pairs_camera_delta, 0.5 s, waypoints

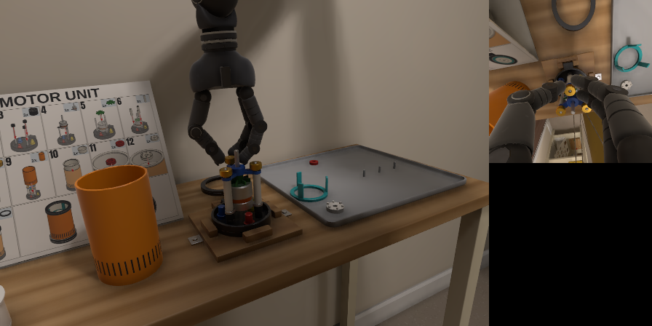R -28 -20 589, 7 94 33, 98 -13 16, 13, tips 0 -20 176, 15 9 174, -15 23 178. Base. Camera 307, -7 -94 -32

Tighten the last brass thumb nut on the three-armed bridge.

position x=-6 y=+2 z=-4 rotation rx=-4.0 ry=-51.4 rz=-17.7 grip=-1 thumb thumb_x=+0 thumb_y=+1 thumb_z=+0 index index_x=+0 index_y=+1 index_z=+0 middle middle_x=+0 middle_y=-1 middle_z=+0 | base forward=+0 left=+0 turn_left=+0.0
